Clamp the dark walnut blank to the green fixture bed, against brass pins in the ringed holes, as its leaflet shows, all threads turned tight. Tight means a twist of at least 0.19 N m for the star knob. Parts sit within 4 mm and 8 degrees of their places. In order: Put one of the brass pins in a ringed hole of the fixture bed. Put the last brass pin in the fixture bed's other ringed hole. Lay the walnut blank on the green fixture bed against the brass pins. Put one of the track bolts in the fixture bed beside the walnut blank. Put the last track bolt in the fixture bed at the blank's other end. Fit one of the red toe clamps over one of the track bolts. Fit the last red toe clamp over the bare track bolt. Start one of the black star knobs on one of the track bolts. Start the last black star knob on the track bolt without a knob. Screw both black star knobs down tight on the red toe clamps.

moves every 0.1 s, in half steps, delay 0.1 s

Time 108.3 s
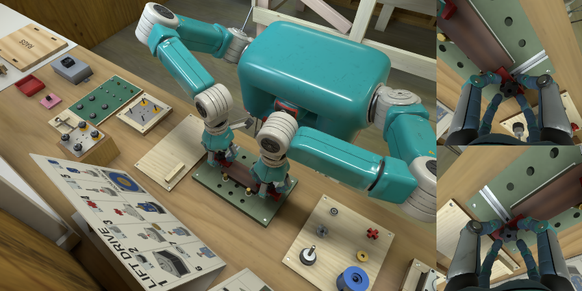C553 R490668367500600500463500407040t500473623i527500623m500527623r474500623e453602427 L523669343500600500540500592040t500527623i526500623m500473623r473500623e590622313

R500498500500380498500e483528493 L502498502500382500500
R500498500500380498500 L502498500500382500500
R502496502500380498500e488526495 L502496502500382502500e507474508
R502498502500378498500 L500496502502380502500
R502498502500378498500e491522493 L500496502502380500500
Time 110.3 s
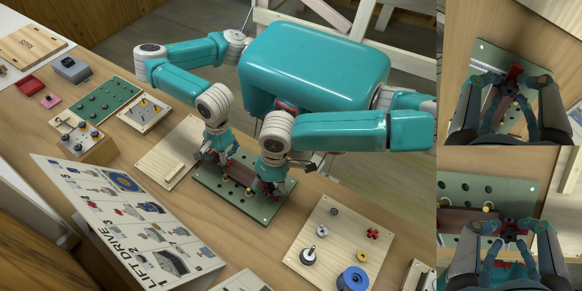C553 R490668367499600501479499598040t500473623i527500623m500527623r474500623e444625421 L523669343500600500553500415040t500527623i526500623m500473623r473500623e592596327

Rt500502500m500499500r501500500 Lm500502499r501500500
Rt500506500i495500500m500495500r505500500 L502496502500506500500t500496500i496500500m500506499r505500500
L500498500500514500500m500505500
R500496502500506500500t500506500i495500500m500495500r505500500 L500498500500524500500t500496500m500504500r505500500
R500496500500512500500t500506500i495500500m500494500r505500500 L500498502500538500500t500496500i496500500m500504500r505500500
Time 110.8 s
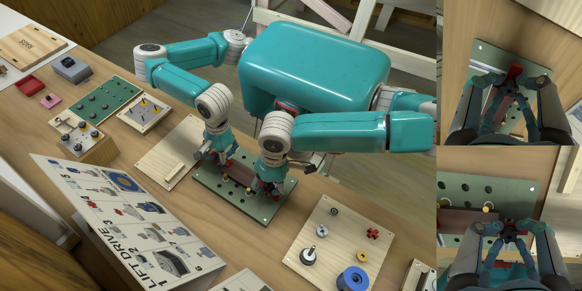C553 R490668367499600501480499598031t500478623i523500623m500523623r478500623e444625421 L523669343500600500547500412032t500523623i523500623m500478623r477500623e592597326

R500498500498524500500t500506500i495500500m500494500r505500500 L502496502500568500500t500496500m500505500r505500500
R502498502498538500500i495500500m500499500r503500500e500488506 L502498500500598500500t500496500i496500500r505500500
R502498502500570500500t500504498i495500498m500494497r505500498 L502498500498612500500t500499500i499500500m500502499r503500499
R502498502500602502500t500507496i490500495m500488494r509500495 L502498502498616500500t500496498i495500498m500508496r507500496e499522484
R500498502500616502500t500509495i486500493m500483492r513500494 L502498502498618500500t500493497i490500496m500513494r512500494
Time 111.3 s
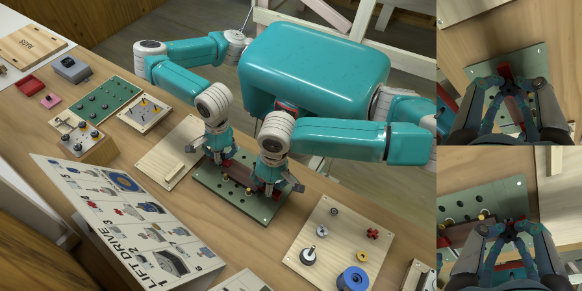C553 R490668367500600500522500597025t500483624i520500624m500521624r481500623e444622422 L523669343500600500471500404028t500520623i520500623m500479624r480500624e592602322

R500498502500620502500e505476508 L500498500500618500500t500494497i493500497m500511495r509500496
R502498500500620500500r510500495 L500498500500616500500m500510496
R502498500500620500500m500485493 L502498500498616500500
R500498502500620502500e509474507 L502498502498616500500
R500496502500620502500t500505498i491501496m501489496r505501498 L500498502500616500500
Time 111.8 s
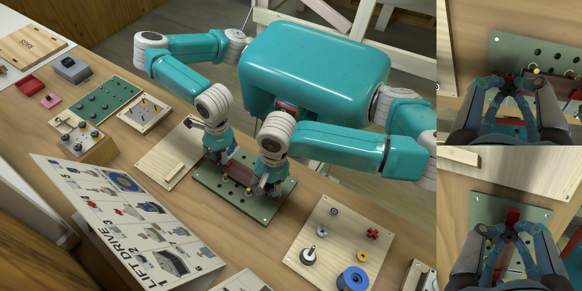C553 R490668367500600500597500525023t500484623i520500623m500521623r483500622e446617423 L523669343500600500402500480026t500519623i518500622m500480623r481500623e592609318

R502496500500620502500i491501496r505501498 L500498500500616500500e499520490
R500498500500620502500i491501496r506501498 L500498500500616500500
R500498500500622502500i491501496m501487495r506501498e513472507 L500498500498618500500m500512495r510499496
R500498502500620502500i491501496m501487494r506501497 L500498500498618500500
R500498502500620502500t500506497i490501496m501487494r507501497 L500498502500616500500t500494498i493500497
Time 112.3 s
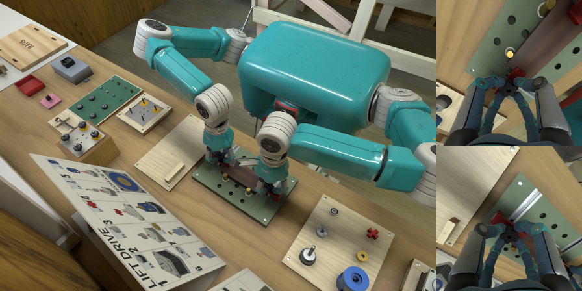C553 R490668367500600500565500424024t500484623i520500623m500521624r482500623e448610425 L523669343500600500436500577026t500519622i518500622m500480623r481500623e591615315

R500498502500620502500t500505497i491501496m501488495r506502497e515472507 L500498502500616500500t500493497m500513494r511499495
R500498500500622502500i491502496m501489495r506502497 L502498502498616500500i492499496m500514494r512499495
R500498502500620502500t500506497i489502495m501487494r507502497e519470507 L502498502498616500500i492499496r512499495e498516494
R500498502500620502500t500505498i491502496m501488495r506502498 L500498500500618500500t500493497i492499496r512499495
R500498502500620502500t500506498i490502496m501487495r506502498 L500496500500618500500i492499497r512499495
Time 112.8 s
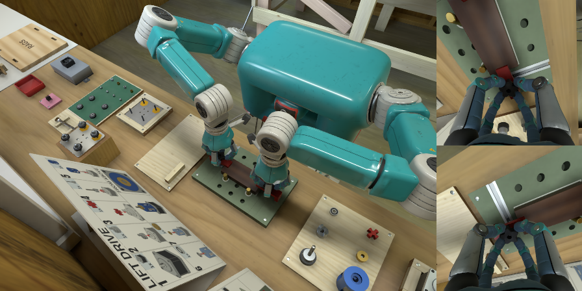C553 R490668367500600500461500408024t500483623i520500622m500521623r482500622e452602427 L523669343500600500536500593026t500519622i518500622m500480623r481500623e590621313

R500498500500620502500t500505498i491502497m501488495r506502498e525470506 L500498502498616500500i492499496m500515493r513499494
R500498502500620502500i491502497m501488495r506502498 L500498502498616500500i492499496r513499494
R502498502500620502500i491502496m501488495r506502497 L502498502498618500500i492499496r513499494e496518496
R500498502500612502500i490502496m501487495r506502497e530470504 L500496500500608500500
R500498502500572502500i490502496m502487495r506502497 L500496502500568500500i492499497m499514493r513499494
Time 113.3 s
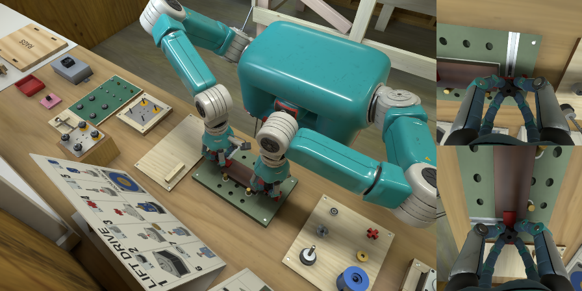C553 R490668367500600500400500493024t500483623i520500622m500521623r482500623e459595429 L523669343500600500599500512026t500519622i518500621m500480623r481500623e588627311

Ri490502497m502487495r506502498 L500498502500526500500i492499497r513499494
Ri490502496m502487494r506502498 Li493499497r513499494
Ri490502495m502487494r506502497 Lt500492497i492499497m499514494r513499495
Ri492502497m501489496r505502498 Lt500494498i494499498m499511496r510499496
Rt500502499i497501499m500496499r502501499 L500496502500496500500t500498499i498500499m500504499r503500499
Rt500499500i501500500m500501500r499500500 L500496502500490500500t500501500i501500500m500499500r499500500
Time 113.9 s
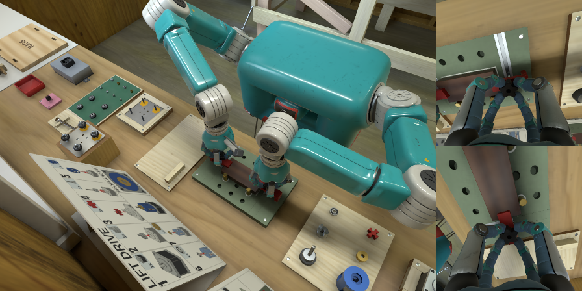C553 R490668367500600500401500514024t500483623i520500622m500521623r482500623e461592429 L523669343500600500600500492026t500519623i518500622m500480623r481500623e588628311

Rt500498500i502500500m500502500r498500500 L502498502500480500500t500502500i502500500m500498500r498500500
Rt500496500i503500500m500503500r497500500 L502498502500468500500t500503500i503500500m500497500r497500500
Rt500495500i504500500m500504500r495500500 L500498500500446500500t500504500i504500500m500496500r496500500
Rt500493500i506500500m500505499r493500500 L500496500500430500500t500504500i505500501r495500500
Rt500494500i503500500m500503499 L502496502500450500500t500503500i505500501m500497500
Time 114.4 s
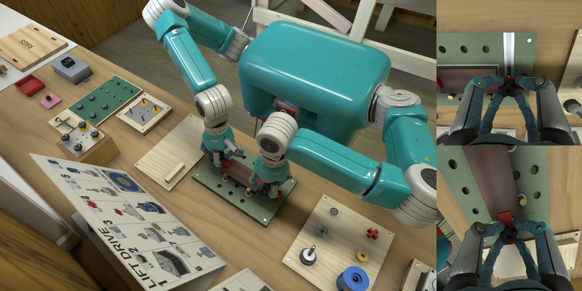C553 R490668367500600500401500513032t500479623i523500623m500524624r479500623e461592429 L523669343500600500598500518033t500523623i521500622m500476623r478500623e588627311

L502496502500480500500
Lt500502501
Lt500501500r499500500
Lt500501500
hold
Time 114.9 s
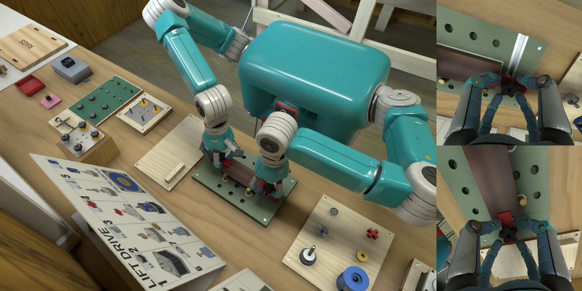C553 R490668367500600500401500513040t500473623i526500623m500527623r473500623e461592429 L523669343500600500592500540040t500526623i526500623m500474623r474500623e588626312

R502496500500508500500t500505500i496500500m500496500r504500500 L500498502498504500500t500495500i496500500m500506500r505500500
R502496500500524502500 L500498502498514500500t500495500
R502496500498528502500t500505500i496500500m500496500r504500500 L500498502500518500500t500495500i495500500m500506500r505500500
R502496502498516500500t500505500i496500500m500496500r504500500 Lt500495500i495500500m500506500r506500500
R502498502t500505500i496500500m500496500r504500500 Lt500495500i495500500m500506500r505500500
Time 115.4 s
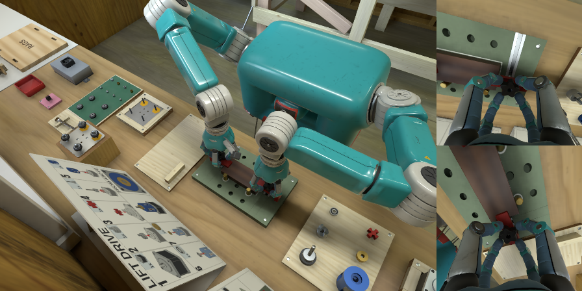C553 R490668367499600500403499526032t500478623i523500623m500524623r477500623e463591429 L523669343500600500595500533030t500522623i523500623m500479624r478500623e588627312

R500500502t500505500i496500500m500496500r504500500 L502500502t500495500i501500500m500504500r501500500
Rt500499500i496500500m500501500r504500500 Lt500499500i497500499m500504499r503500499
R500500502i501500500r504500500 Lt500496498i491500497m500509496r509500496
Ri501500500r504500501 L500500500t500493496i486500494m500514493r514500494
Rt500504499i497500499m500496499r502500499 Lt500491495i485500493m500516492r515500493
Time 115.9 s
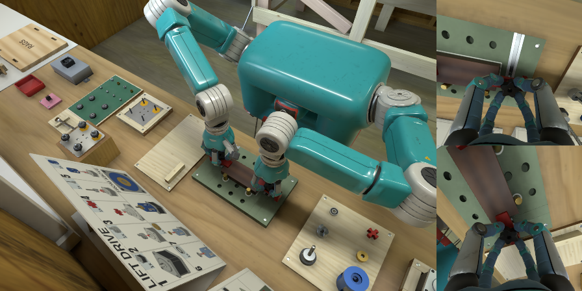C553 R491668367500600500404500528030t500480624i520500623m500523623r482500623e462591429 L523669343500600500595500532024t500518623i521500623m500481624r480500624e588627312

Rt500507498i491500497m500491497r506500497 Lt500492496
Rt500507497i490500496m500491497r507500496 Li486500494
R502498500500502500500t500511495i484500493m500485494r513500493 Lt500487493i477500488m500523487r523500488
R502498500500504500500t500516492i477500488m500478489r520500489 L502498502500504500500t500481489i469500481m500531479r530500481
R500496502500518500500i476500487r520500488 L502498502500520500500t500480488i469500480m500531478r531500480
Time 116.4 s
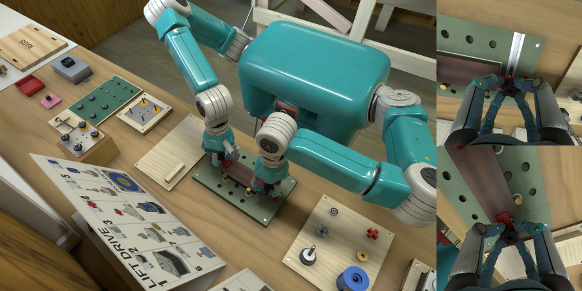C553 R491669367500600500404500528026t500482623i520500623m500521623r484500622e463591429 L523669343500600500595500532022t500517622i520500623m500482623r481500623e588627312

R500496502500542500500t500517490i473500484m500476486r521500487 L500498502500542500500m500532478e500500500
R500496500500542502500t500518489i468500480m500476486r522500486 L500496502498540502500t500482489i468500480r529500481
R500496498500522502500t500520488i464500477m500478487r523500485 L500496500498520502500
Ri465500478m500477485r523500483 L500498500500506500500
hold
